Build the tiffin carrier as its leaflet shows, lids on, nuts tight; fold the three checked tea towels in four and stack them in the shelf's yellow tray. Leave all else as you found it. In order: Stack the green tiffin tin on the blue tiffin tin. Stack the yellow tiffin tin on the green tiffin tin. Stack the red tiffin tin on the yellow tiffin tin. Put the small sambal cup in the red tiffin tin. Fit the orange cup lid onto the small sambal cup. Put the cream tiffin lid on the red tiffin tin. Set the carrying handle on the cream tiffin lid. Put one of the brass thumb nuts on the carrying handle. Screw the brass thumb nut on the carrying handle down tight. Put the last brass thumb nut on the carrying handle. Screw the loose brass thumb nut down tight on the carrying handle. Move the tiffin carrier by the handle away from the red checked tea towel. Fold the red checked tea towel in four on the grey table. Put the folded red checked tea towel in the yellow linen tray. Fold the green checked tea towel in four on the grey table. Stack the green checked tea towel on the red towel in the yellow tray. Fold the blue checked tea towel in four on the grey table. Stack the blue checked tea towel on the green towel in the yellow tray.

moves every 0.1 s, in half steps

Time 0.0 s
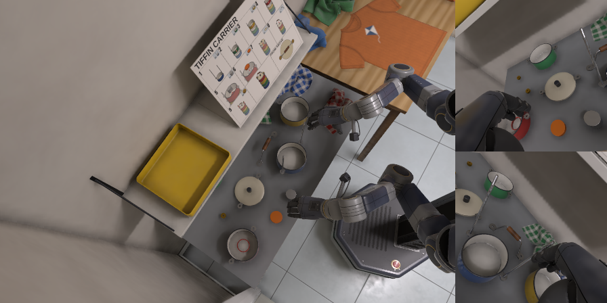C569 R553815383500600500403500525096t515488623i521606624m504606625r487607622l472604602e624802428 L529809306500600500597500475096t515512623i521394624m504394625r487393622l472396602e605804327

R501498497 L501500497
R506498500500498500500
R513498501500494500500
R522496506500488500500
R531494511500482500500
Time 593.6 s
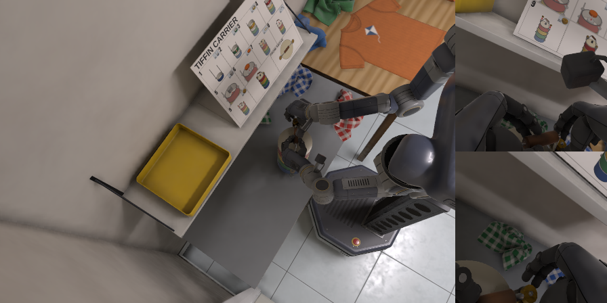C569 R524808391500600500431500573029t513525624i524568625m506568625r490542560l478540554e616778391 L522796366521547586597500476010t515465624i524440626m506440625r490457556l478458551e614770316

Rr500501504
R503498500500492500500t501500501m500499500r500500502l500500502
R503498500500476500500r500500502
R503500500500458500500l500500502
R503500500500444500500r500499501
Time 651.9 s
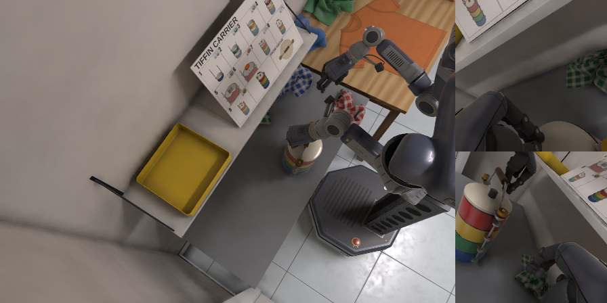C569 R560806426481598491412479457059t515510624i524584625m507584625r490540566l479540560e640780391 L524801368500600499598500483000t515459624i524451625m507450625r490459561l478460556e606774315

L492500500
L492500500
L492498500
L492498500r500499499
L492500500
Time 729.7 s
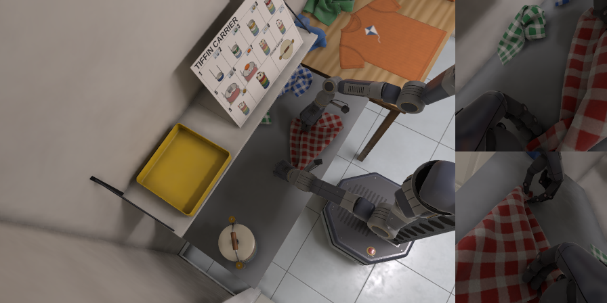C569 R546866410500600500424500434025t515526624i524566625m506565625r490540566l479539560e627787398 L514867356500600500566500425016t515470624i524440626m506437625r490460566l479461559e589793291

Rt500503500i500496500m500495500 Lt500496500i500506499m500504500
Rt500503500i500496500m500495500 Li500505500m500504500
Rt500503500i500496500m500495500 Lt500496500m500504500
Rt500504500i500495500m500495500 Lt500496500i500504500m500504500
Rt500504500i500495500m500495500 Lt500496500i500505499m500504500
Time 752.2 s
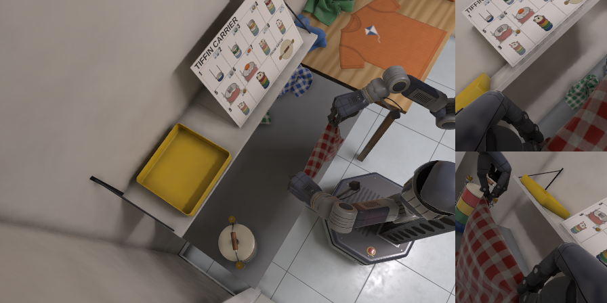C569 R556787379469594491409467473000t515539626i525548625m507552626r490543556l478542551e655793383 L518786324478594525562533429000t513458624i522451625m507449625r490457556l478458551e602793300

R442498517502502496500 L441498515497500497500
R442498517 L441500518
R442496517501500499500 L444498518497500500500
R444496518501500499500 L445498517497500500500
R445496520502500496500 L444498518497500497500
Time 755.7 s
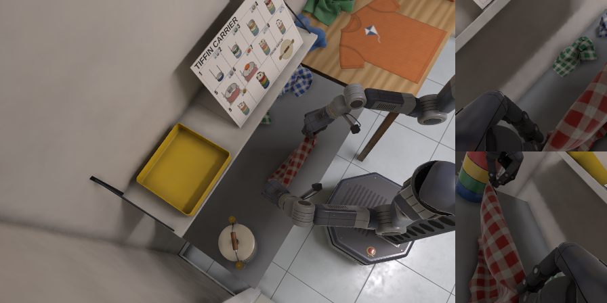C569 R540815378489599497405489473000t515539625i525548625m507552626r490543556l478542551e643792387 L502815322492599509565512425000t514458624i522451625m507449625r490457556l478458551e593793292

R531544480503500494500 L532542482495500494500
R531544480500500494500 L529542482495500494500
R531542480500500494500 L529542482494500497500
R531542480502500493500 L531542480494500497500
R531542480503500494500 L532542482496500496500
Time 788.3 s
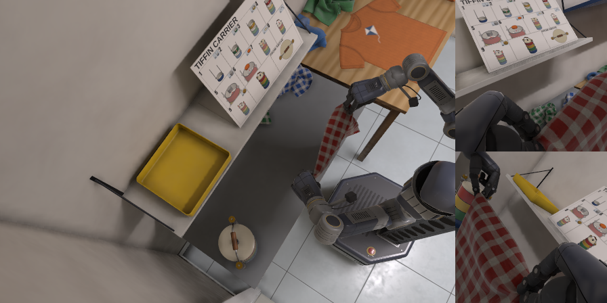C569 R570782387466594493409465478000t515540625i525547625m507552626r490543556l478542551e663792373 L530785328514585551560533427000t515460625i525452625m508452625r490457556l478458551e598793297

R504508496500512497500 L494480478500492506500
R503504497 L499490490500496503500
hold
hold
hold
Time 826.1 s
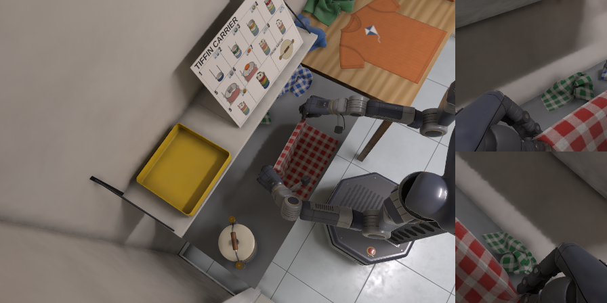C569 R536836410467594512412465531000t513539625i525548625m506552626r490543556l478542551e652816385 L497836350500588548568535435000t516460625i525450625m508453625r490457556l478458551e587815291

R512508495 L512508492501500501500
R526520484501500504500 L526520484503500503500
R534528481503500506500 L534526481504500504500
R535532479503500506500 L534530478
R532530479501500504500 L532530479503500503500
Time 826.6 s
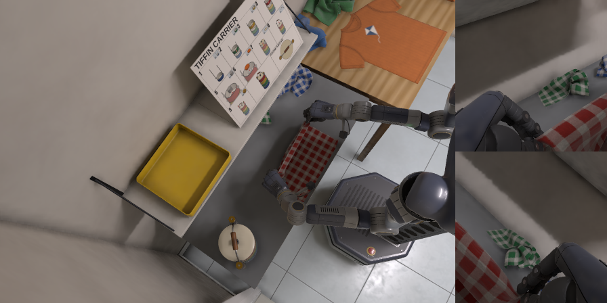C569 R542842406464592513413462530000t513539625i525548625m506552626r490543556l478542551e660815382 L503842347498587549567538436000t516460625i525450625m508453625r490457556l478458551e595816294

R532530479501500504500 L532532479503500503500
R532532479501500504500 L532532479503500503500
R534532481501500504500 L534530478504500504500
R534532481501500504500 L535528479
R534532481501500504500 L534530478503500503500
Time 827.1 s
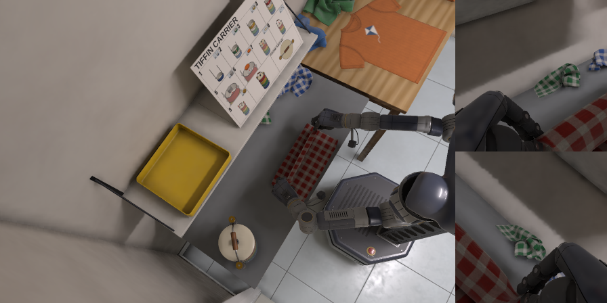C569 R550850401461591514414458530000t513539625i525548625m506552626r490543556l478542551e671813377 L511850341495585552566542437000t516460625i525450625m508453625r490457556l478458551e605815300

R534530481501500504500 L532530479503500503500
R534530481501500504500 L532530479503500503500
R532530479503500506500 L531530478503500503500
R532528479 L531528480503500503500
R531526480503500503500 L528524480503500503500e510494520
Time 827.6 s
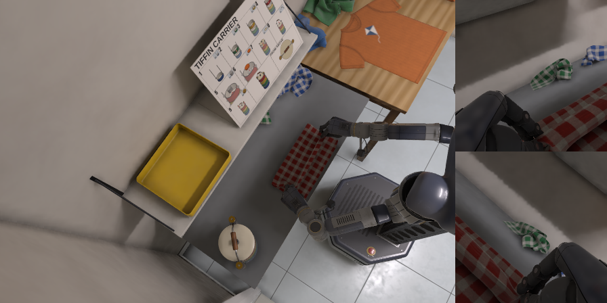C569 R559859395457589516416454529000t513539625i525548625m506552626r490543556l478542551e678809367 L520859335492584554565546439000t516460625i525450625m508453625r490457556l478458551e611813305

R528522483 L526520482503502503500
R523518484500500503500 L523516484
R521514487500500503500 L522514486501500501500
R519512488501498504500 L521510487
R520512490 L519510488501500501500
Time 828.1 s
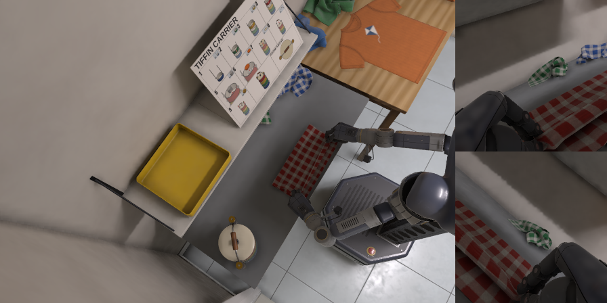C569 R565864391454587516417451529000t513539625i525548625m506552626r490543556l478542551e677804351 L526864331491582556564548440000t516460625i525450625m508453625r490457556l478458551e613812309

R519510488501500501500 L518510490501500501500
R518508490 L518508490501500501500
R515508492501500501500 L513508491501500501500
hold
hold
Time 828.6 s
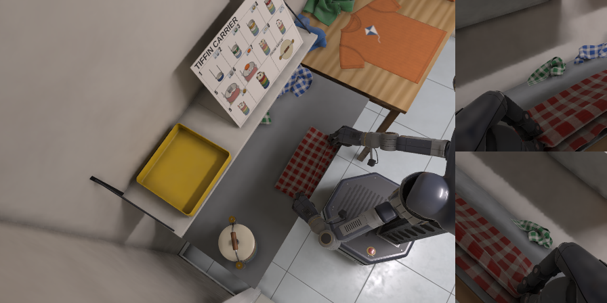C569 R568866389453587517418450528000t513539625i525548625m506553626r490543556l478542551e675800344 L530866329489581557563550440000t516460625i525450625m508453625r490457556l478458551e614812310

hold
R493490507499500499500 L491494505499500499500
R484482512 L481484512
R472472520500500497500 L471472521497500497500
R465464526499500496500 L463464525496500496500
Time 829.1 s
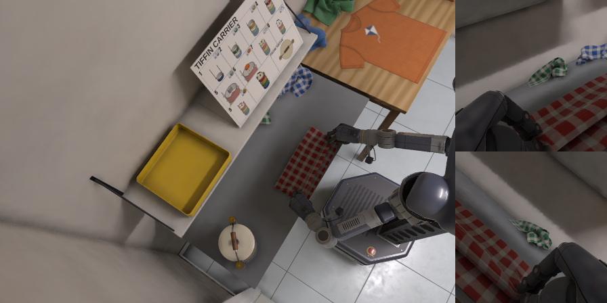C569 R565862391454587517417451528000t513539625i525548625m506552626r490543556l478542551e678804352 L526862332491582556564548440000t516460625i525450625m508453625r490457556l478458551e613812308

R460460528497500494500 L459462526496500496500
R459458526497500494500 L457460528497500497500
R459460523499500496500 L457460528497500497500
R461462522499500496500 L458462528497500497500
R462464524499500493500 L459464526497500497500
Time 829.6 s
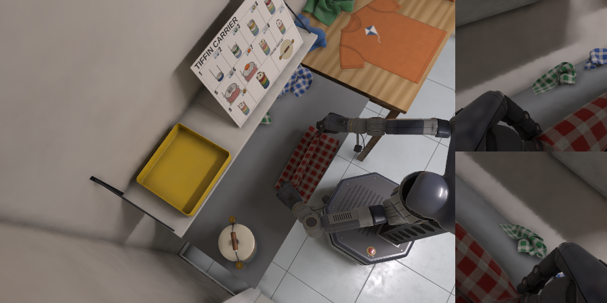C569 R554852399458590515415456530000t513539625i525548625m506552626r490543556l478542551e675812376 L514852340494585553565543438000t516460625i525450625m508453625r490457556l478458551e607814302

R462466524 L460466525497500497500
R463468525499500496500 L462468526496500496500
R465474526497500494500 L462472526
R463476525499500496500 L462474524497498497500
R465476524499500496500 L465476524496500496500
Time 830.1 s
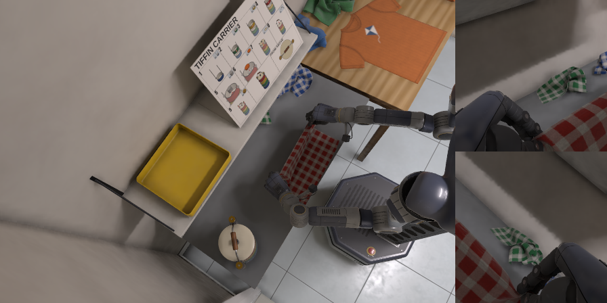C569 R543844406463592513413461530000t513539625i525548625m506552626r490543556l478542551e662815381 L503844347497586550567539437000t516460625i525450625m508453625r490457556l478458551e596816294

R466476525499500496500 L465478524494500497500
R466476525499500496500 L465478524497500497500
R466476525499500496500 L463476522497500497500
R466478525499500496500 L465476524497500497500e445490477
R466478525499500496500 L465476524497498497500
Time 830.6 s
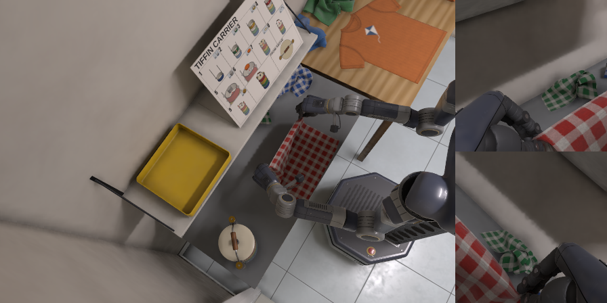C569 R533838413468594512411466531000t513539625i525548625m506552626r490543556l478542551e648815386 L493839354501588547568534435000t516460625i525450625m508453625r490457556l478458551e581814289

R468478524497500494500 L465478521496498496500
R472480520499500496500 L471480521
R479486516500500497500 L478484514499500499500
R491492508 L490490507
R500494503
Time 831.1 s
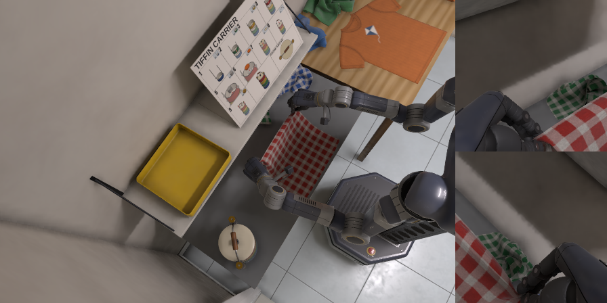C569 R526835417471595511410469531000t513539625i525548625m506552626r490543556l478542551e638814390 L485835358503589545569531434000t516460625i525450625m508453625r490457556l478458551e570811287

hold
hold
hold
hold
hold
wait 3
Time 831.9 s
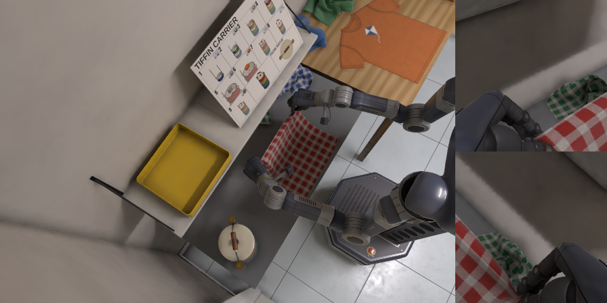C569 R526834417471595511410469531000t513539625i525548625m506552626r490543556l478542551e638814390 L485834358503589545569531434000t516460625i525450625m508453625r490457556l478458551e570811287

Re499500511
hold
R504500502e502500514
R510506496e512500508 L510504493
R519514491500500503500 L519512488501500501500
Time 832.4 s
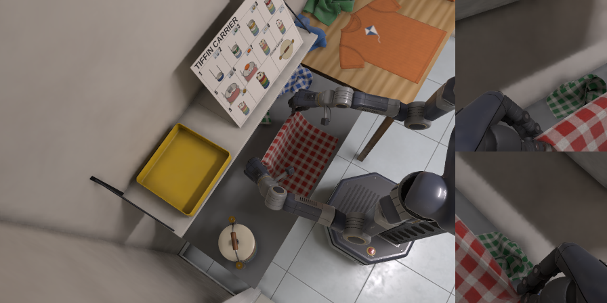C569 R527835417471595511410469531000t513539625i525548625m506552626r490543556l478542551e640814392 L487835358503589545569531434000t516460625i525450625m508453625r490457556l478458551e571811287

R528520483501500504500 L528520483503500503500
R534524481503500506500 L535524479504500504500
R535528479503500506500 L537526478504500504500
R535528479501500504500 L537526478504500504500
R535528479501500504500 L535528479503500503500
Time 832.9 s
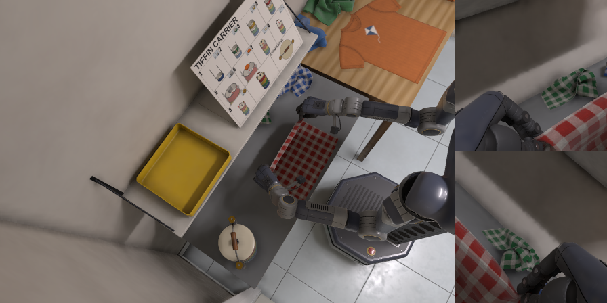C569 R535842411466593512412464531000t513539625i525548625m506552626r490543556l478542551e651815386 L495843352499588548568536436000t516460625i525450625m508453625r490457556l478458551e584815290

R534528481503500506500 L534526478503500503500
R532528479503500506500 L535526476504500504500
R534528478501500504500 L537528478504500504500
R535528479501498504500 L535526479504500504500
R535528479503498506500 L534526478
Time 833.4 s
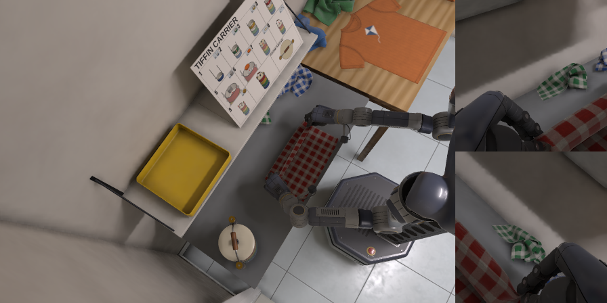C569 R544850406462591514414459530000t513539625i525548625m506552626r490543556l478542551e662815380 L504850346495586551566541437000t516460625i525450625m508453625r490457556l478458551e597815295

R534530481503500506500 L534526478503502503500
R534530481503500506500 L535528476504500504500
R534528481501500504500 L537528478504500504500
R534526481501500504500 L535526479503500503500
R532524482501500504500 L532524479503500503500
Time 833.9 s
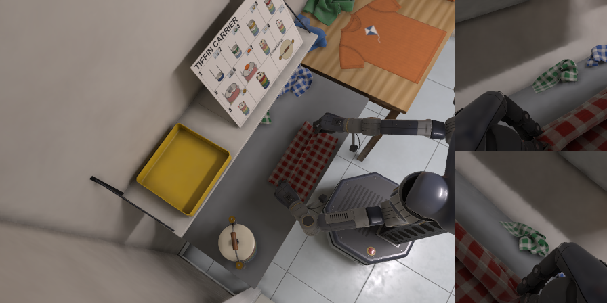C569 R552858400457589516416455529000t513539625i525548625m506552626r490543556l478542551e672812374 L513858340493584554565545439000t516460625i525450625m508453625r490457556l478458551e606814301

R529524482501500504500 L529522479503500503500
R526520484501500504500 L525518483503502503500
R522516486 L522516486
R519514488500500503500 L521514487503500500500
R519512488 L519512488
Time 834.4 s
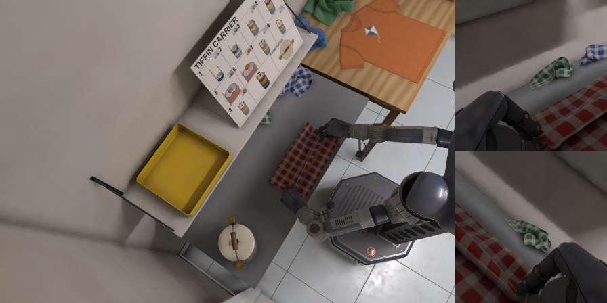C569 R558863396455588516417452529000t513539625i525548625m506552626r490543556l478542551e675809363 L520863336491582556564548440000t516460625i525450625m508453625r490457556l478458551e609813304

R518512490501500501500 L518510487501500501500
R518510490503500503500 L516510488
R516510491 L518510490501500501500
R516510491 L516510491
R510506493 L510506493501500501500
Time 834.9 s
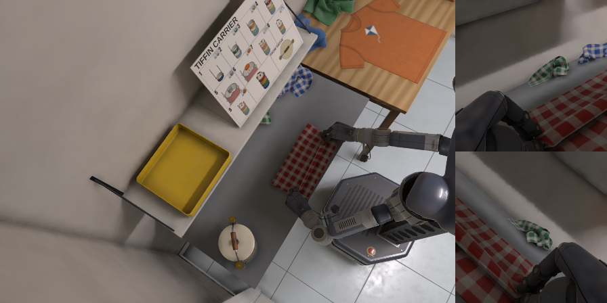C569 R562866393454587517418450528000t513539625i525548625m506552626r490543556l478542551e674805352 L523865333490582557563550440000t516460625i525450625m508453625r490457556l478458551e611813306

hold
hold
hold
R506500497 L507502496
R512498495i496491496 L512502492t502475490i495512495
R509498495t504518493i497495497m500492495r500499502l500499501 L512500492t501481493i497508497m498505497r500501502l500501501
